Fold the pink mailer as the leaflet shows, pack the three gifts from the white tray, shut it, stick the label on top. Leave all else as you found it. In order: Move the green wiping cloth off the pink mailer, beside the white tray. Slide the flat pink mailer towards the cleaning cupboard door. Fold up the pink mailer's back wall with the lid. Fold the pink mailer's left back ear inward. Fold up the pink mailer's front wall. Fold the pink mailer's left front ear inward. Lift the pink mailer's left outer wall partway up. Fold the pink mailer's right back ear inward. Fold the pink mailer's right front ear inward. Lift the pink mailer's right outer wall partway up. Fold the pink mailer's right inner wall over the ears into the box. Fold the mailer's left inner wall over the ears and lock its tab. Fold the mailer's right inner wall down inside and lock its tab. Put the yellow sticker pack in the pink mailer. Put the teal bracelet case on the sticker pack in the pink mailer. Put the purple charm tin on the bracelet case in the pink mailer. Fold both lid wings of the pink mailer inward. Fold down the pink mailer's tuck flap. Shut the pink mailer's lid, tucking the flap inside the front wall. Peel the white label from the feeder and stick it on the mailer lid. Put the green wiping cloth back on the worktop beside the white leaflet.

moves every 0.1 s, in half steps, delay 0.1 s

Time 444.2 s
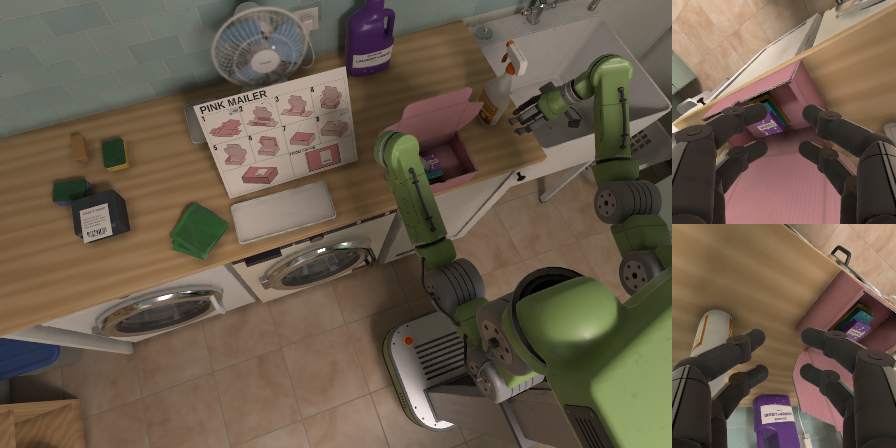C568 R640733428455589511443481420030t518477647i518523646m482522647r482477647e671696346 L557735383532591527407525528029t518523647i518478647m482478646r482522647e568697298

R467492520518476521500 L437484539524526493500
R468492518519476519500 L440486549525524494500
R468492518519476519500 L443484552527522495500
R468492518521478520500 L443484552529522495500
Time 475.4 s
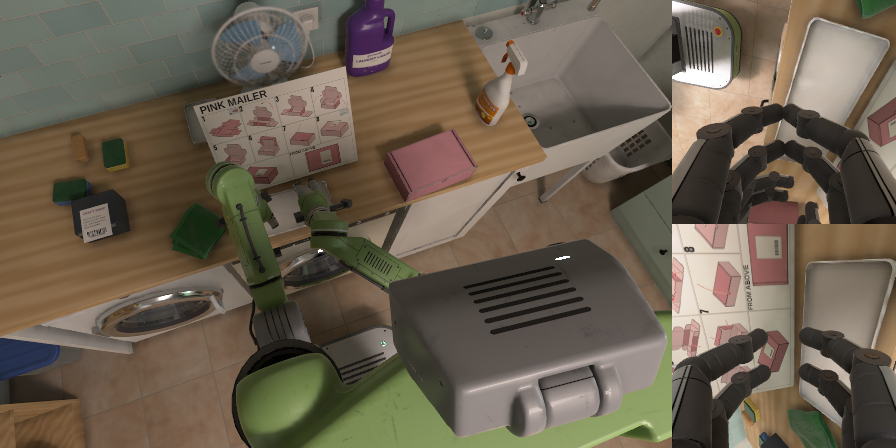C568 R486738369476567570523574437026t518479647i518521647m482521647r482479646e571706289 L460736349513599508450500586000t519505646i518492646m482495646r482508646e482695276

B505565499
B505567499
L503498499r500497498 B505567500
B505567500
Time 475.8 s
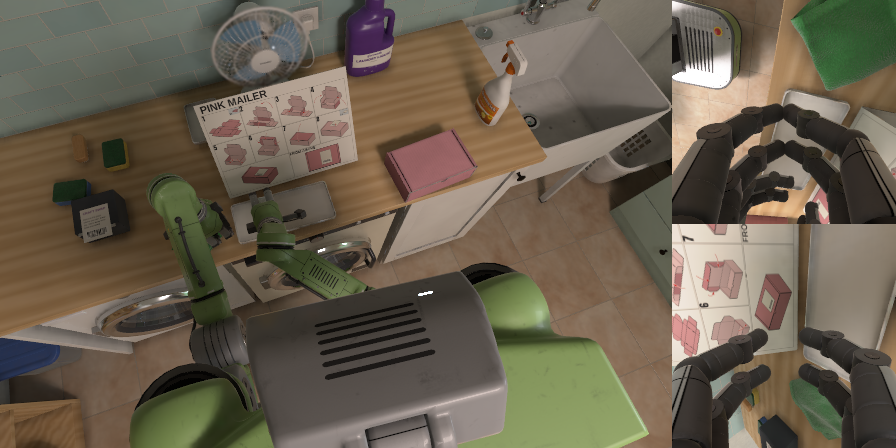C568 R458738361476567570522574436026t518479647i518521647m482521647r482479646e543706281 L432736342513599508450500587000t519505646i518492646m482495646r482508646e454695269

B505566499
B504565499
B504564500
B504563500
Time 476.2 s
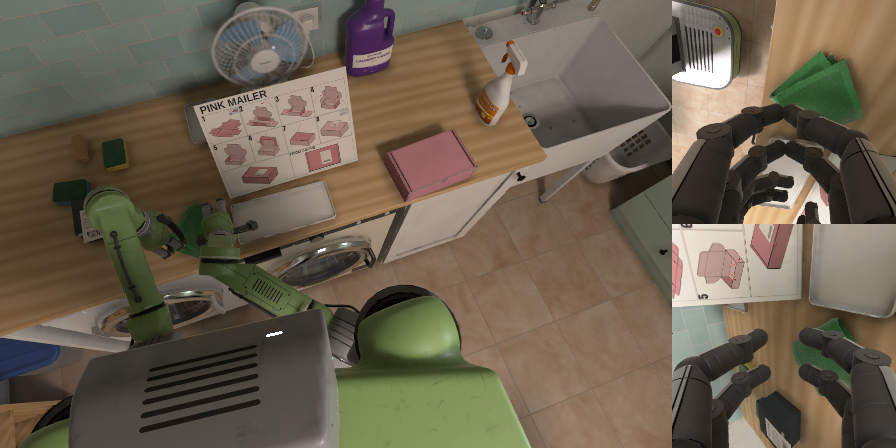C568 R430738354476567570522574436026t518479647i518521647m482521647r482479646e515706274 L404736335514599508450500587000t519505646i518492646m482495646r482508646e426695261

B505562499
Lm500503498 B505560499
B504558499
B504556500
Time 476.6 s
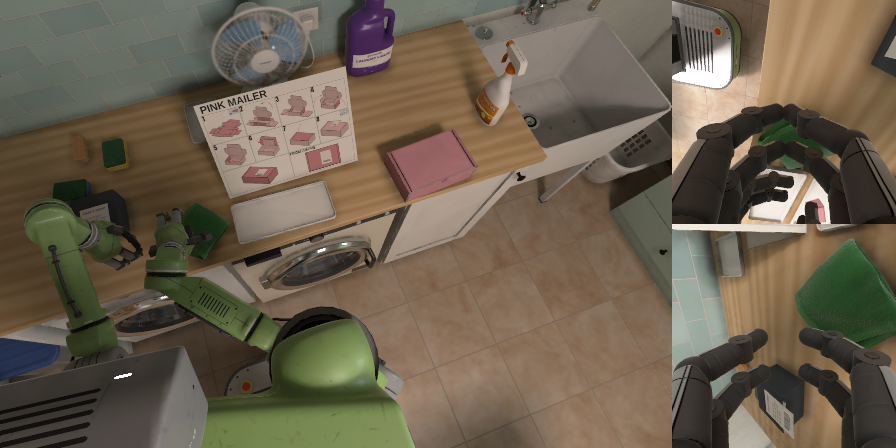C568 R404738347476567570522574436026t518479647i518521647m482521647r482479646e489706267 L378736328514599508450500587000t519505646i518492646m482495646r482508646e399695255

B504554500
Li500503498 B504552499
B503548499
B503546500
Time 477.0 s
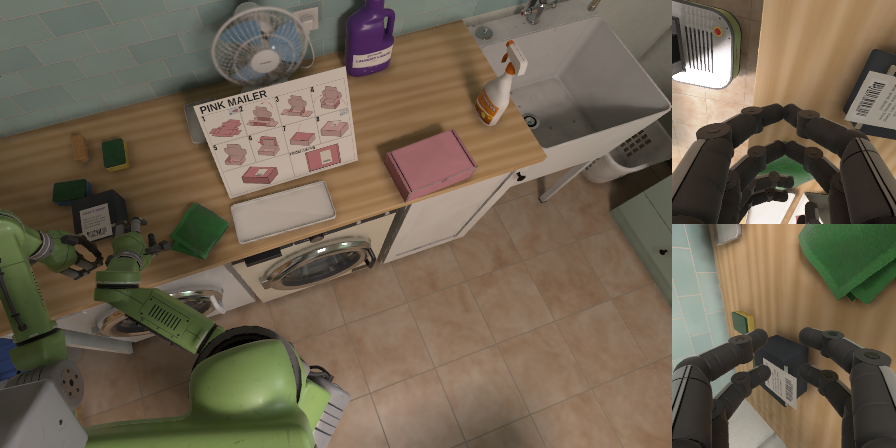C568 R381738341476567570522574436026t518479647i518521647m482521647r482479646e466706261 L355736322514599508450500587000t519505646i518492646m482495646r482508646e376695249

B503543500
B503540499
B503536499
B503533500
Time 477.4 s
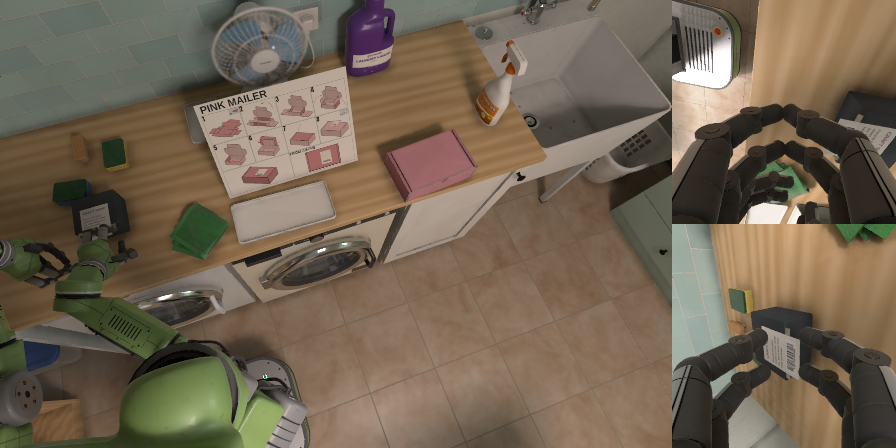C568 R364738337476567570522574436026t518479647i518521647m482521647r482479646e447706256 L338736318514599508451500587000t519505646i518492646m482495646r482508646e358695244

B502529500
B502526500
B502522500
B501518500
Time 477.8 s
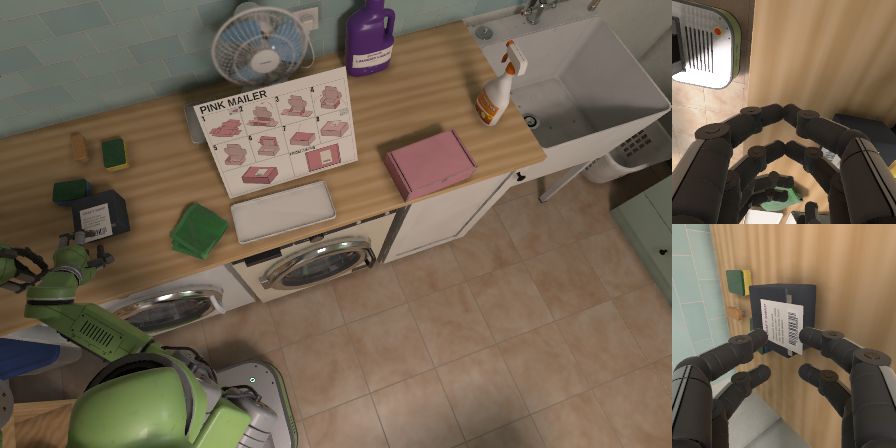C568 R351738334476567570522574436026t518479647i518521647m482521647r482479646e435706253 L326736315514599508451500587000t519505646i518492646m482495646r482508646e345695241

B500514500
B501510500
B501506500
Li500504499
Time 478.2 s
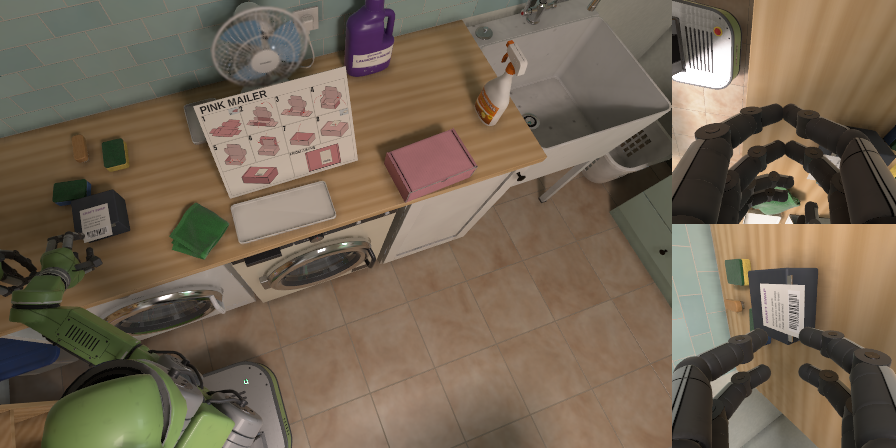C568 R346738332476567570522574436026t518479647i518521647m482521647r482479646e428706251 L320736313514599508451500587000t519505646i518492646m482495646r482508646e339695239

hold
hold
hold
hold
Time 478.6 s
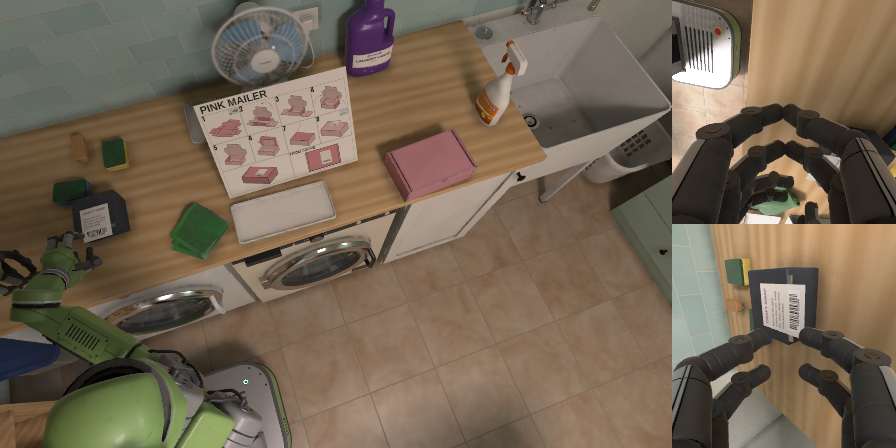C568 R346738333476567570522574436026t518479647i518521647m482521647r482479646e428706251 L320736314514599508451500587000t519505646i518492646m482495646r482508646e338695239

hold
R504516501508500503500t500501500i500498500m500498500r500501500
R509538505515500505500i500499500m500499500
R512560508523500508500
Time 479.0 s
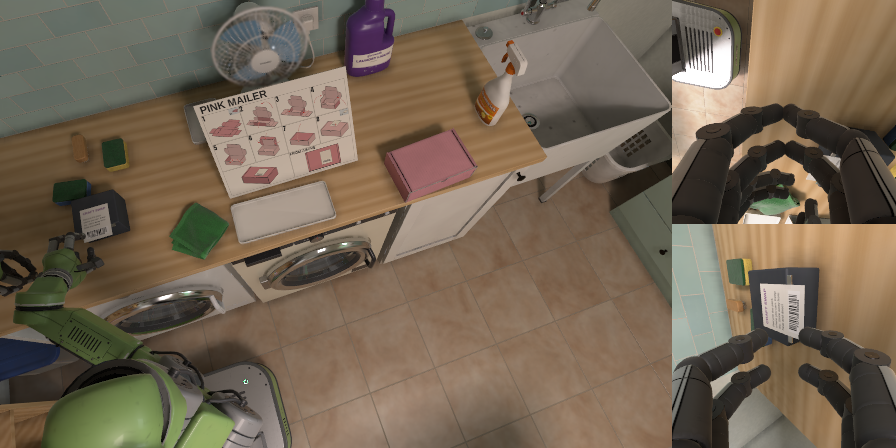C568 R346740333476565572521576439025t518480647i518520647m482520647r482480646e428707251 L320736313514599508450500587000t519505646i518492646m482495646r482508646e338695239

R512570513528500510500
R510566519528498510500
R505552523525498509500
R496530528517500506500
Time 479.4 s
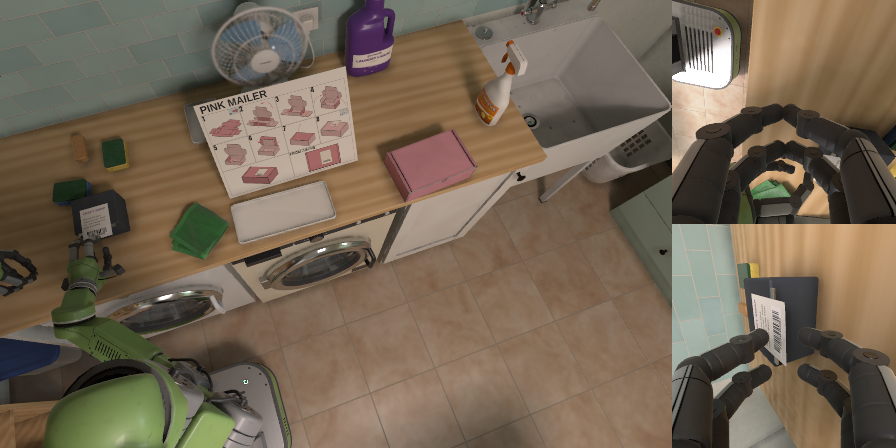C568 R348754337472548583516588455024t518480647i518520647m482520647r482480646e433715248 L320736313513599508451500587000t519505646i518492646m482495646r482508646e338695239

R490510535509500503500
R490500535
R493500525
R497498514
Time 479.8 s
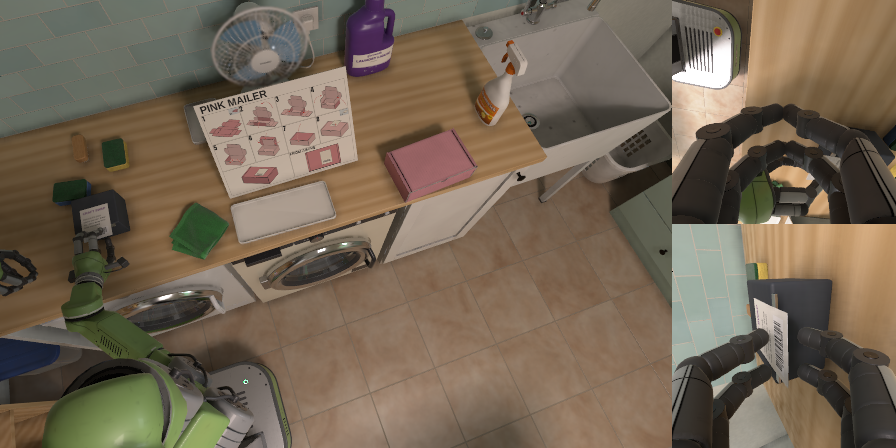C568 R346756345471542586514591460024t518480647i518520647m482520647r482480646e430717250 L320736313514599508450500587000t519505646i518492646m482495646r482508646e338695239

hold
hold
Rt500503500i500497500m500497500r500502500
Rt500505500i500495500m500495500r500504500
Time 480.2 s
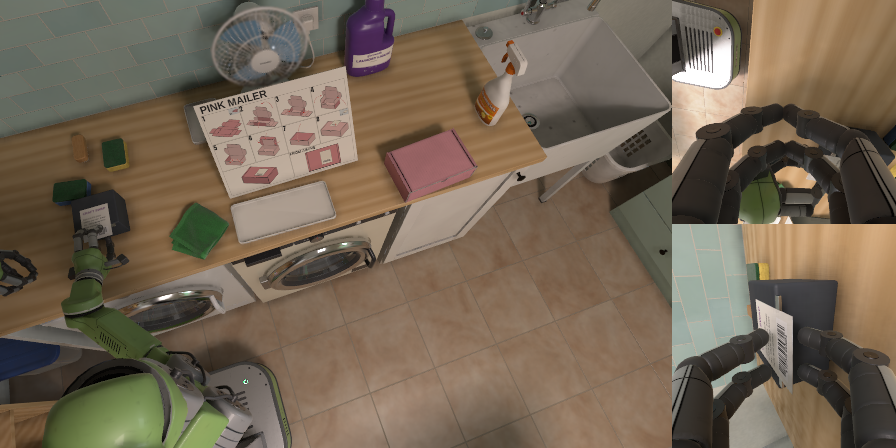C568 R346756346471542586514591460024t518480647i518520647m482520647r482480646e429717251 L320736313514599508451500587000t519505646i518492646m482495646r482508646e338695239

Rt500505500i500495500m500495500r500504500
Rt500505500i500494500m500495500r500504500
Rt500505500i500494500m500495500r500504500
Rt500505500i500494500m500495500r500504500
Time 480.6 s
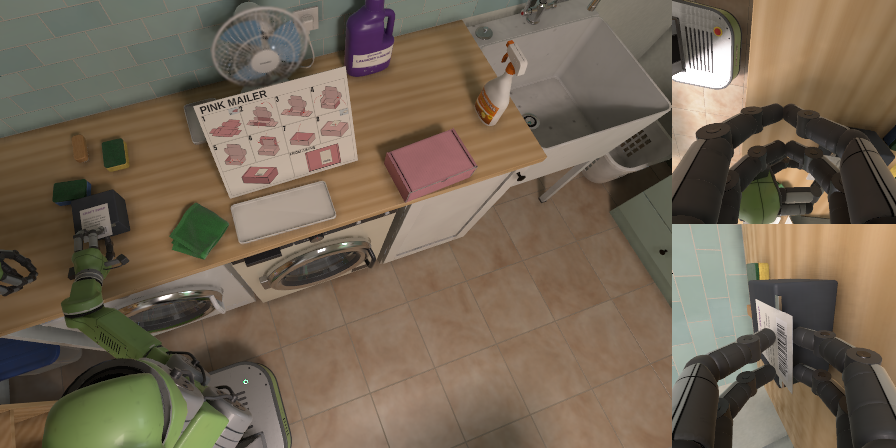C568 R346756346471542586514591460011t518487647i518514647m482514647r482485646e429717251 L320736313514599508451500587000t519505646i518492646m482495646r482508646e338695239

Rt500505500i500494500m500495500r500504500
Rt500505500i500494500m500495500r500505500
Rt500505500i500495500m500495500r500505500
Rt501500500m500495500r500505500
